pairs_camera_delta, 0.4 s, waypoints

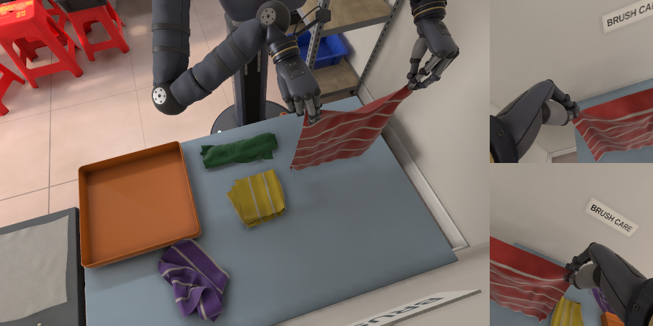R 155 -108 647, 32 67 66, 18 64 -74, 0, tips 15 38 126, 25 50 126, 6 52 127, -10 43 56, -22 42 51. L 393 -183 657, -17 79 59, -37 -60 71, 0, tips 15 -40 125, 23 -48 125, 5 -47 126, -10 -43 56, -22 -42 50. Base. Camera 847, -3 -45 -89

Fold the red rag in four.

R: position x=+0 y=+2 z=+3 rotation rx=+0.1 ry=+0.2 rz=-0.1 thumb thumb_x=+1 thumb_y=+20 thumb_z=-7 index index_x=-3 index_y=-9 index_z=-3 middle middle_x=-1 middle_y=-10 middle_z=-5 ring ring_x=+0 ring_y=+0 ring_z=+0 little little_x=+0 little_y=+0 little_z=+0 | L: position x=+0 y=+2 z=+3 thumb thumb_x=+1 thumb_y=-18 thumb_z=-7 index index_x=-2 index_y=+5 index_z=-2 middle middle_x=+1 middle_y=+7 middle_z=-4 ring ring_x=-1 ring_y=+1 ring_z=+0 little little_x=+0 little_y=+0 little_z=+0 | base forward=+0 left=+0 turn_left=+0.0
